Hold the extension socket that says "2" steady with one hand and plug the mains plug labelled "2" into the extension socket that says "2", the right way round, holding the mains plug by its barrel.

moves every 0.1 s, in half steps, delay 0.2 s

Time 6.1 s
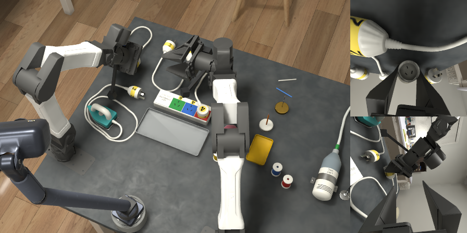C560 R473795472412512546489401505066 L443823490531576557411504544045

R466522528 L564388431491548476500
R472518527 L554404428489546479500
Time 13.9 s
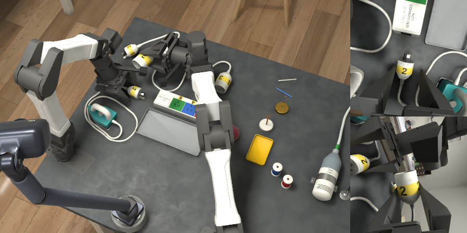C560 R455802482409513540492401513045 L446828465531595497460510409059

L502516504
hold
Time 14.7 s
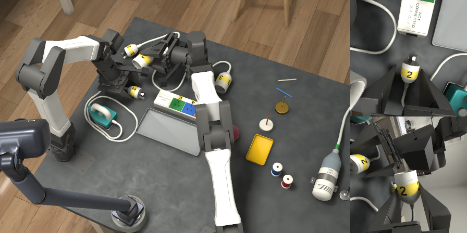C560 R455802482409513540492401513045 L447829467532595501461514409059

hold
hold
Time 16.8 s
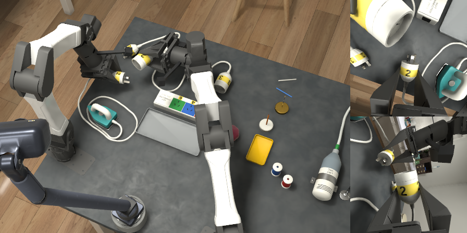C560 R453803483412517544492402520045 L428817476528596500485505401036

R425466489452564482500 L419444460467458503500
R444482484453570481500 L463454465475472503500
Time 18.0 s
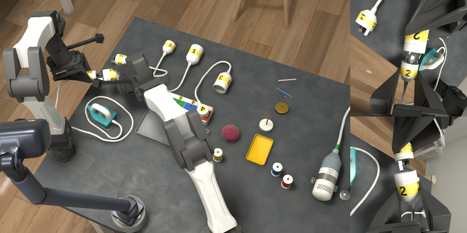C560 R432809473457559568500425566045 L411809469527595485514481403036

hold
R509462496
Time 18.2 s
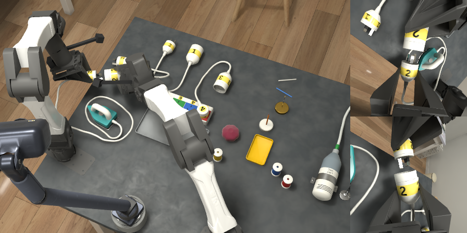C560 R433810474458560568500425566045 L411809470527595485514481403036

L508488503504498500500
L520498503506498494500
L527502502508496491500
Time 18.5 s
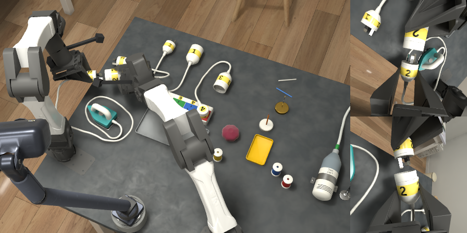C560 R433810474458560568501425566045 L412809470527595485514481403036

L529504502
L527504502
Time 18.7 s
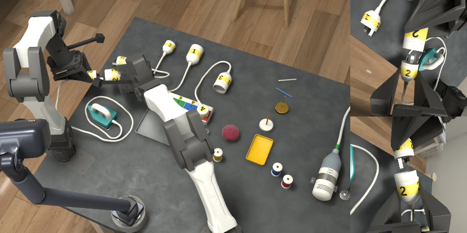C560 R433810474458560568501425566045 L412809469528595485513481403036

L523500505509496494500
L519496507
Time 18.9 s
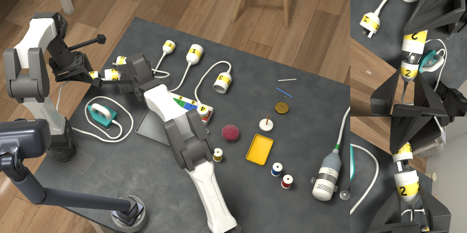C560 R433810474458560568501425566045 L414810469529595486513481403036

hold
hold
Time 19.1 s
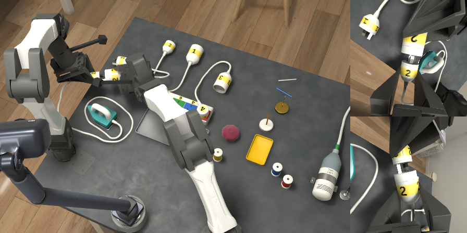C560 R433810474458560568501425566045 L415810469529595487514482403036

hold
hold
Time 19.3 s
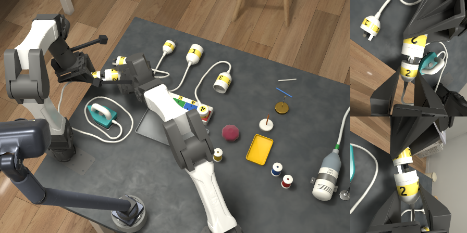C560 R433810474458560568501425566045 L415810470530595488514483402036

hold
L514496500
R506460494502504504500 L521496501503496495500
R490454486503500507500 L528492503504498490500
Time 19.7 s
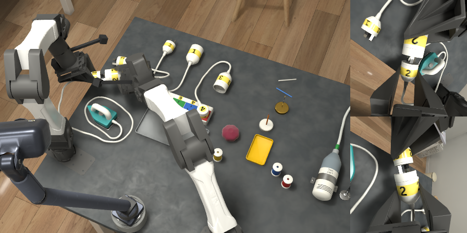C560 R433810474459560568501425566045 L415810470530595488514483402036

R473448476504494509500 L533488504504498486500
R456442465503486514500 L536484506506498483500
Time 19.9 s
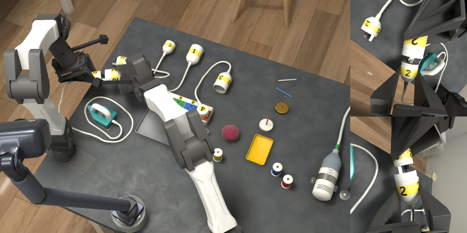C560 R433810473458560568501425566045 L416810470530595488514483402036

R443438455505482515500 L541480506506498478500
R441440454505480515500 L539482505
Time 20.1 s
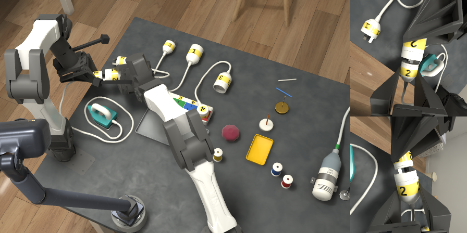C560 R432809473458560568501425566045 L417810470531594488514483402036

hold
L535482508507498481500
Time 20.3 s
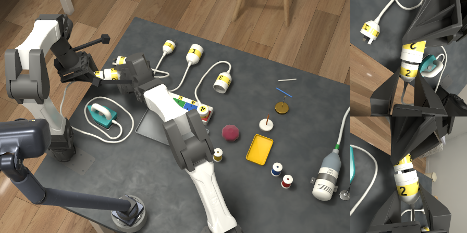C560 R432809473457560568501425566045 L418810470532594487514482402036

hold
hold
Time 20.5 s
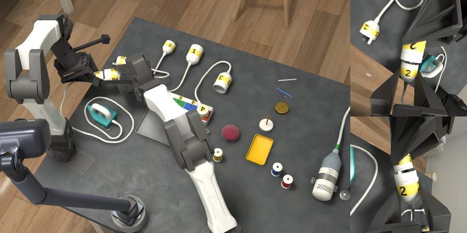C560 R432809473457560568501425566045 L418810470532594487514482403036

R414430437506470520500 L552474523509500475500
R382418413508458526500 L572466532511502467500
R339400380510442534500 L597450534511504455500
R301384346510426541500 L617432532510506445500
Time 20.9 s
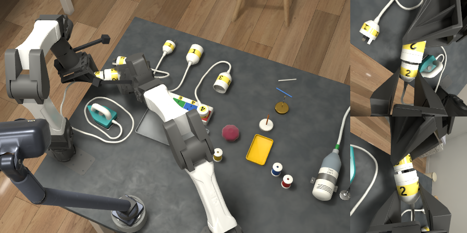C560 R432809473457560568501425566045 L418810469532594487514482403036

R284374329511418547500 L628422537513508437500
R263362304511406551500 L637410540515508430500
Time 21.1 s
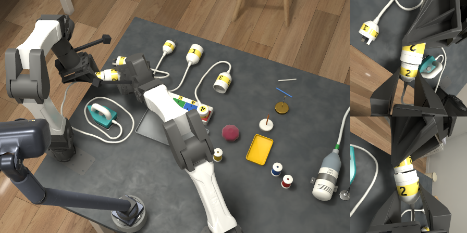C560 R431809472456559568501425566045 L420811469532594486513481403036

R218336237512380561500 L662382542519512408500
R201326205513368567500 L686354542523514387500
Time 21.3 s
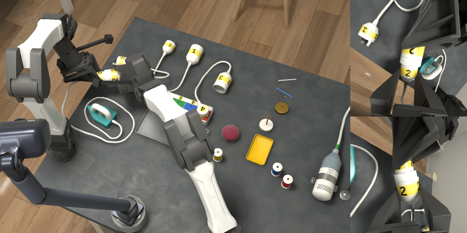C560 R430809472456559568501425566045 L421810469531594485513480403036

R198324201512368568500 L688348541525514384500
L685348544525512384500
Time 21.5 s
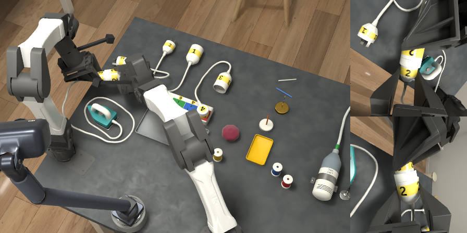C560 R429808471455559567500425566045 L422810469532593484512479403036

R500500500500500500500 L500500500500500500500
hold
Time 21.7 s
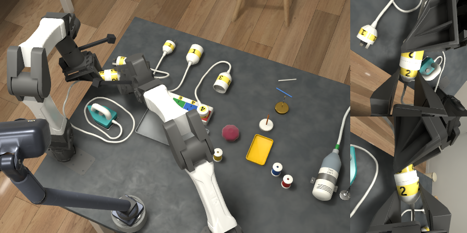C560 R429808471455559567500425566045 L423810469532593483511479403036

hold
hold
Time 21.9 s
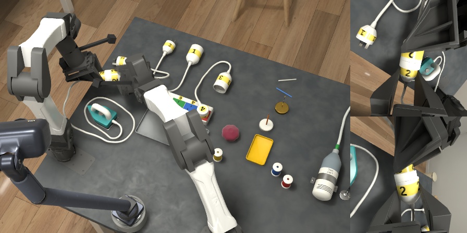C560 R430809470455560567500426567045 L422810468530594483513478403036

hold
R486488500503496502500 L513496506
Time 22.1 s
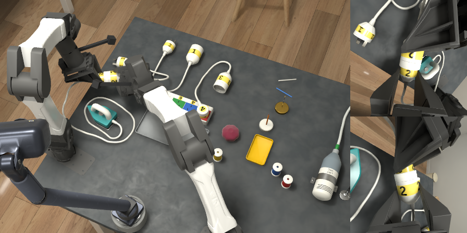C560 R431810471457560567501426567045 L421811468529594482513478403036

R508496514502504497500 L501502503501502498500
R534504528501514491500 L488508500500502507500
R550510538500520488500 L480512497498502511500
R556512539500520488500 L477514495499502513500
R533506527501514491500 L488508497499502509500
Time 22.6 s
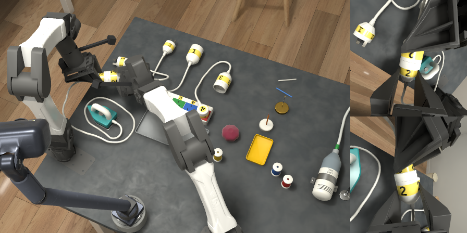C560 R433810472458561568501426567045 L421811468528594482513478403036

R510500514502506497500 L501502498501502503500
R488492504503498499500 L511498502502504497500
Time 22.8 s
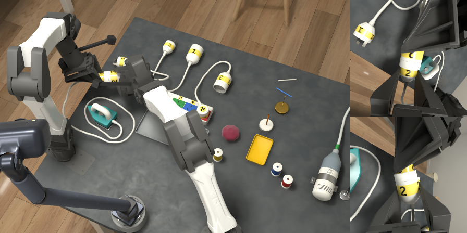C560 R432810471457561567501426567045 L421811468529594482513478403036

R470486495505492503500 L518494504504502490500
R466484493504492505500 L517494506
L517494506
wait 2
R475486499505494503523
hold
R477492495
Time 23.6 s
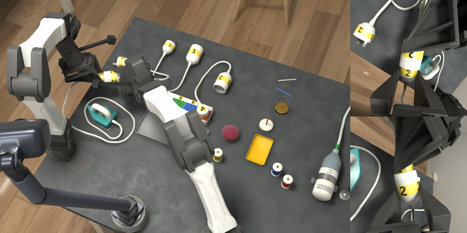C560 R431809472457560568501425567056 L421811468528594482513478403036

hold
R493486489502494501500
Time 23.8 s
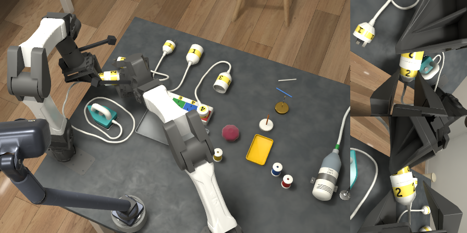C560 R431808472457559568501425566068 L421811468529594482513478403036

R513460482505494503500
R532442463506494501500
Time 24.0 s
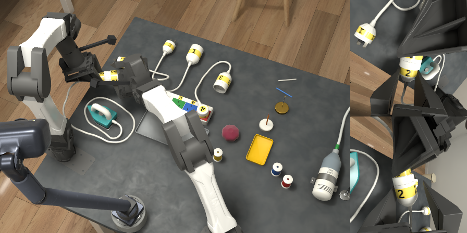C560 R430808471456559568501425566068 L421811468529594483512478403036

R548432438501494498500
R552406424501494498500 L516500508499496490500
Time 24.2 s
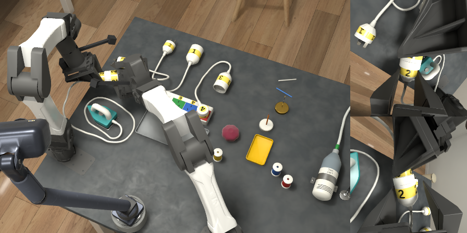C560 R432809470457560567501426567068 L421811468529594483512478403036

R551382428502496501500 L516514517495488485500
R548380431 L515530528491480480500
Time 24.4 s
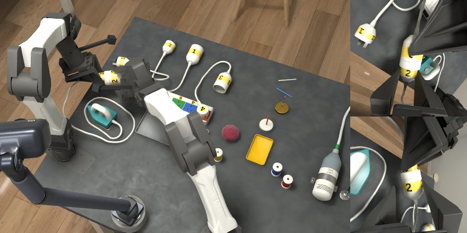C560 R435806465457561566499426568068 L421811468529594483512478403036

R541396434 L513550541488474478500
R536426438 L509564546485470479500
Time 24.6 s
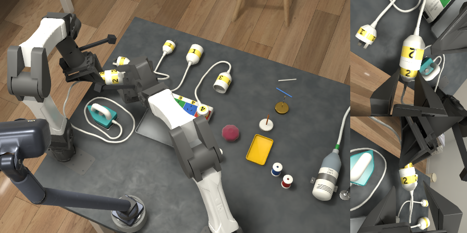C560 R438795461456559568500424565068 L422811470531593483514478404036

R531458446 L509570550487468480500
R526482455 L509568550488468481500
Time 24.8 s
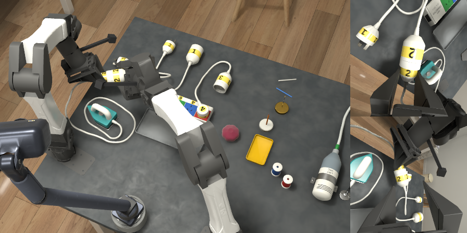C560 R440787458455557569501423564068 L422816472535591480518472406036

L511566547492470483500
R517506473 L510558541495474485500
